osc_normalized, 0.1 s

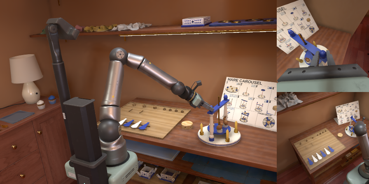R 491 -366 1005, 42 -67 -61, -85 -52 -1, 23. Camera -850 -786 1594, 79 53 -32, 52 -85 -10

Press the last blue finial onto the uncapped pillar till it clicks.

[0.005, -0.001, 0.025, 0.000, 0.000, 0.000, 1.00]
